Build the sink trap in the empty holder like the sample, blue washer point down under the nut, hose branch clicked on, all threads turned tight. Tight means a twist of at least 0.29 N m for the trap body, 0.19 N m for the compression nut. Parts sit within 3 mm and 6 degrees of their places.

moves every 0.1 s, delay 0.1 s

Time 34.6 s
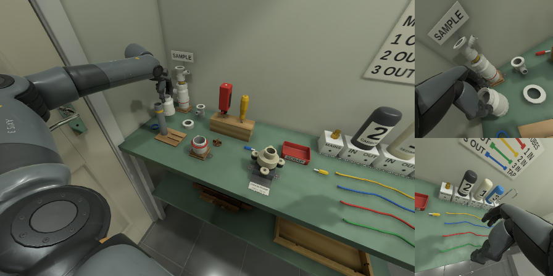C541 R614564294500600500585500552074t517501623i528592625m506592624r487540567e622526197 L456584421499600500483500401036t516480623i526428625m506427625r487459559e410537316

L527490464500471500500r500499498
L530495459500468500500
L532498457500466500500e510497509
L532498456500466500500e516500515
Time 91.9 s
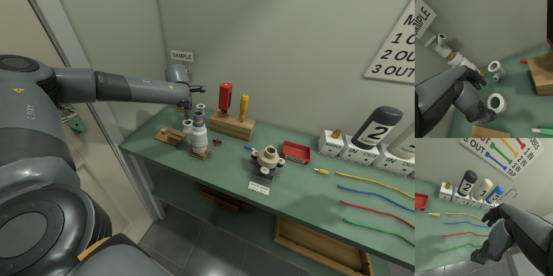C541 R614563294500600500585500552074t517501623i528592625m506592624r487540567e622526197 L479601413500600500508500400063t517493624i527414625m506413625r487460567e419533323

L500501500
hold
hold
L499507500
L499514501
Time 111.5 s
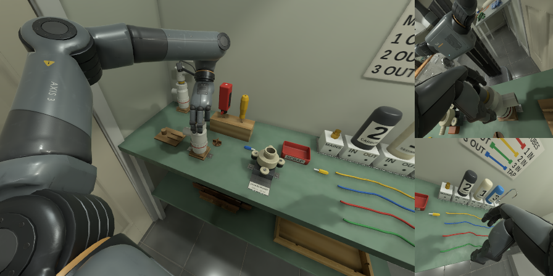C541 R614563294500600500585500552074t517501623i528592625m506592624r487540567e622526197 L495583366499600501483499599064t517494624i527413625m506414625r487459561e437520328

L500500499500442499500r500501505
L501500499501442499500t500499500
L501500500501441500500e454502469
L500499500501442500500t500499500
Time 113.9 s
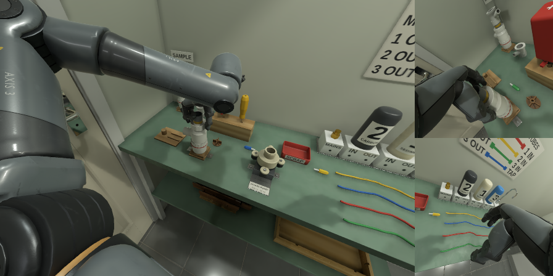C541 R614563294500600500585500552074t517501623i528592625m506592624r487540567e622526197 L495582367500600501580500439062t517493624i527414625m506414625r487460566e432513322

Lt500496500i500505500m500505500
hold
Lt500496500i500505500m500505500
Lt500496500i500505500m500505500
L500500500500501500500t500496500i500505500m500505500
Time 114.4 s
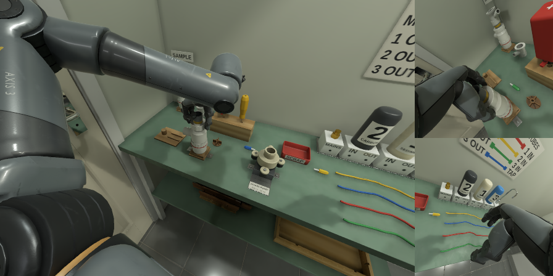C541 R614563294500600500585500552074t517501623i528592625m506592624r487540567e622526197 L495582367500600501579500439053t517489624i527419625m506419625r487460566e432513322

L500500500500503500500t500501500i500505500m500501500
L500500499499507500500t500494500i500502500m500503500
L500500499499513500500t501479497i499508499m500509498r500500498
L500500500500523500500t502465492i499514497m500515495r500500497
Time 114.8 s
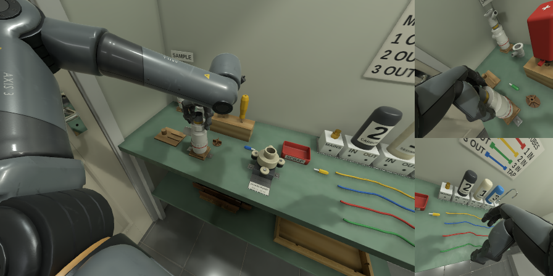C541 R614563294500600500585500552074t517501623i528592625m506592624r487540567e622526197 L495582367500600500575500433050t517488624i526422625m506421625r487460566e430513321

L500501500500533500500t502463490i499518496m500517494
L500501499499545499500t503463490i498520496m500520494r500500497e460517480
L500501499499554499500r500500497
L500501499499558500500
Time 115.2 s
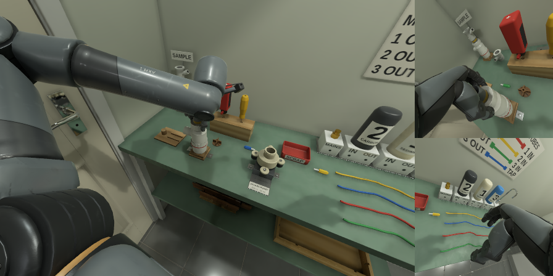C541 R614563294500600500585500552074t517501623i528592625m506592624r487540567e622526197 L495582367500600500529500404047t517486624i526422624m506421624r487460563e414520313

L500502499499558500500r500500497
L500502499499555499500
L500502499499551499500
L500502499499548499500r500499498
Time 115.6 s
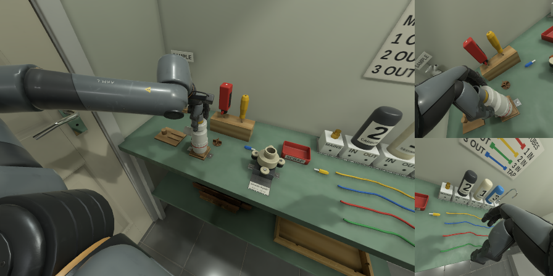C541 R615563294500600500585500552074t517501623i528592625m506592624r487540567e622526197 L496582367499600500449500414047t517486624i526422624m506422624r487460559e402529303

L500502500499546499500
L499502500498545500500
L499502500498544500500r500499499
L500502499498545500500
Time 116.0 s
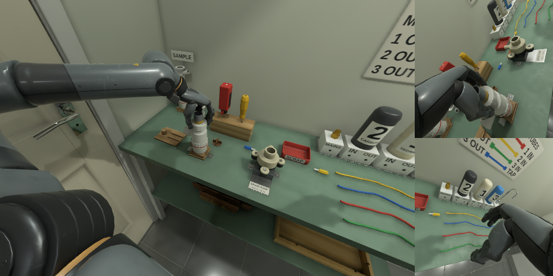C541 R614563294500600500585500552074t517501623i528592625m506592624r487540567e622526197 L495582367499600501406499465047t517486624i526422624m506422624r487459558e404527305

L500502499498548500500
L500502499498553500500
L501502499498557500500
L501502499498559501500
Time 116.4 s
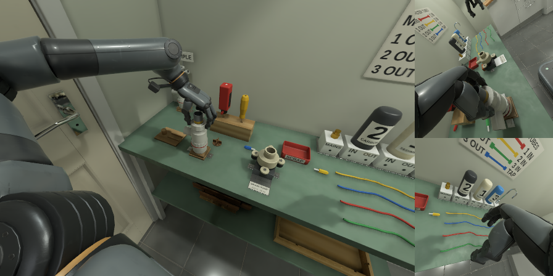C541 R614563294500600500585500552074t517501623i528592625m506592624r487540567e622526197 L495582367500600501407500536047t517486624i526422624m506422624r487458557e417522317

L500501499499559501500e547497532
L500501499498559500500
L500501500498559501500e544501522
L501501500499559501500e541500517
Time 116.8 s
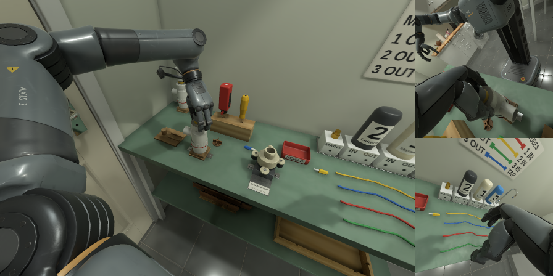C541 R614563294500600500585500552074t517501623i528592625m506592624r487540567e622526197 L495583366501600501467500594047t517486624i526423625m506422624r487458557e435522328

L501501499499559501500e534498511
L500501499499559501500
L500501500499553501500e517499504
L500501500499540501500
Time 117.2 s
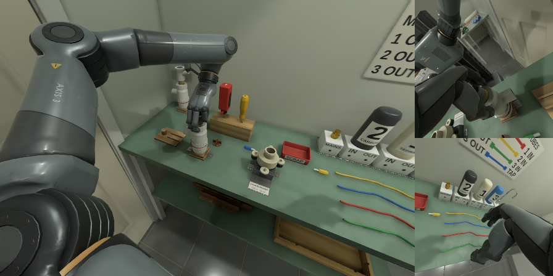C541 R614563294500600500585500552074t517501623i528592625m506592624r487540567e622527197 L495583367501600501550499587047t517486624i526423624m506422624r487458557e445522331

L501501499500527501500e506495499
L500501499500518501500
L500500499500511501500
hold
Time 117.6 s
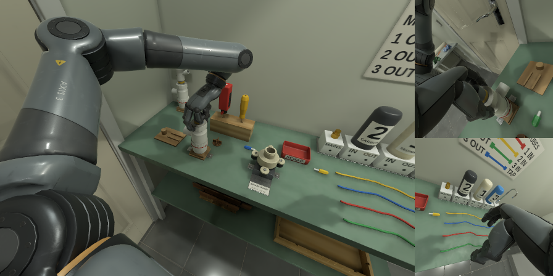C541 R614563294500600500585500552074t517501623i528592625m506592624r487540567e622526197 L495583367501600501578499563047t517486624i526423625m506422624r487458557e446520331

hold
Lt503469493i499515497m500515496r500499499
Lt501488499i500506500m500506499
L500501499499498501500t500501500i500499500m500499500r500501500
L500501500499495501500t500501500i500499500r500501501
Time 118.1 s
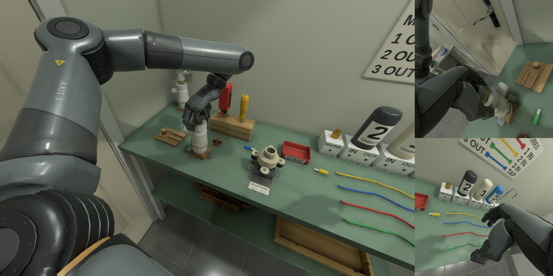C541 R614563294500600500585500552074t517501623i528592625m506592624r487540567e622526197 L495583367500600500578500562049t517488624i526422625m506421625r486457556e446520331

L500501500500487500500t500501500i500498500m500498500
L500500500501476500500t500501500i500498500m500498500e500499500
L500500499501460500500t500505500i500495500m500495500r500500501
L500499499500448500500t501507500i501491500m500493500r500501505e490499497
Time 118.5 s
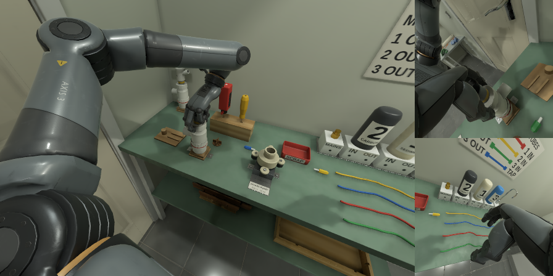C541 R614563294500600500585500552074t517501623i528592625m506592624r487540567e622526197 L495583366500600501552499586055t516490624i527419625m506418625r487458557e446521331

L500500499500443500500t501504500i501494500m500496500r500502506
L500499500501442500500t500501500i500498500r500501506e472498490
L499500500501441499500t500498500r500500505
L500499499501441499500e459497480
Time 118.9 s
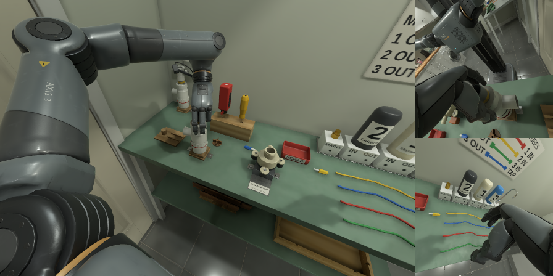C541 R614563294500600500585500552074t517501623i528592625m506592624r487540567e622526197 L495583366499600501469499595063t517494624i527413625m506414625r487460565e435520327

L500499499500442499500r500500502
L501499500501441499500
L500500500501441499500e454505467
L500500500501442499500
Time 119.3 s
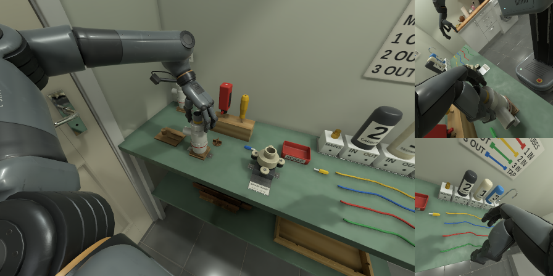C541 R614563294500600500585500552074t517501623i528592625m506592624r487540567e622526197 L495583366499600500408499538062t517493624i527414625m506414625r487460566e416521315

L501500499501448499500
L501500499501452500500
L501499500501455500500
L502499500502456499500
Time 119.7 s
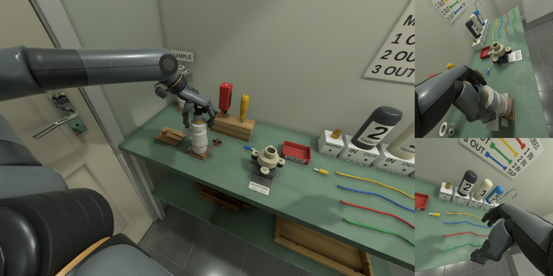C541 R614563294500600500585500552074t517501623i528592625m506592624r487540567e622526197 L495583367499600499406499466062t517493624i527414625m506414625r487460566e404527305

L502499500502455500500
L501499500502454500500
L501500500502453500500
L501500500501450500500
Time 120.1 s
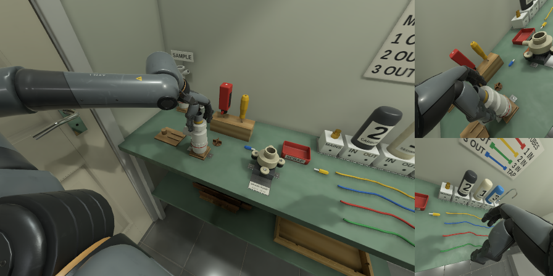C541 R614563294500600500585500552074t517501623i528592625m506592624r487540567e622526197 L495583367499600500448499415062t517493624i527414625m506414625r487460566e403529304

L501499500501446500500e525480523
L500499501501442500500
L499498501502441501500
L499500500501447501500e546475526
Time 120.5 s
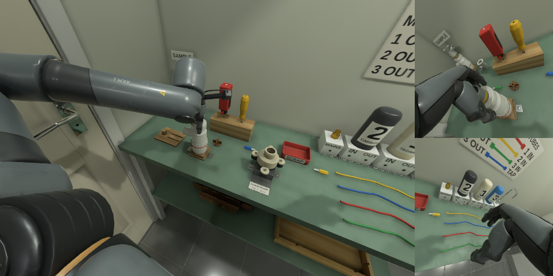C541 R614563294500600500585500552074t517501623i528592625m506592624r487540567e622526197 L495583367501600500528500404062t517493624i527414625m506414625r487460566e416520315

L500499500501460501500
L500499500500473501500
L499500499500482501500
L499500500500489501500
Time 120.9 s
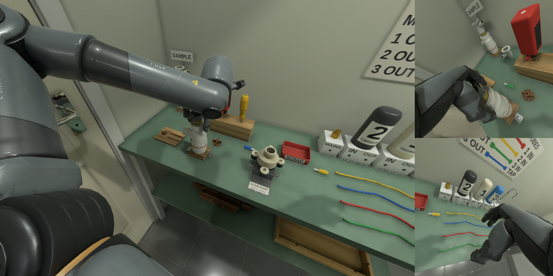C541 R614563294500600500585500552074t517501623i528592625m506592624r487540567e622526197 L495583367500600501567500426062t517493624i527414625m506414625r487460566e428514320

hold
L500500500500499500500
hold
hold
Lt500496500i500505500m500505500
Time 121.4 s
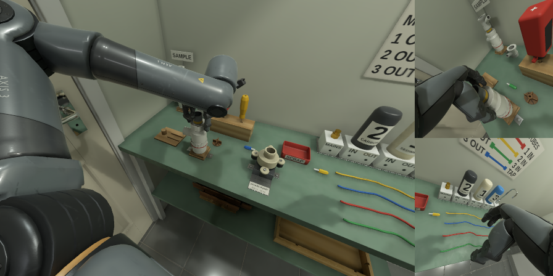C541 R614563294500600500585500552074t517501623i528592625m506592624r487540567e622526197 L495583367500600501570501429062t517493624i527414625m506414625r487460566e429514321

hold
Lm500505500
Lt500497500i500505500m500505500
L500500500499501500500t500496500i500505500m500505500
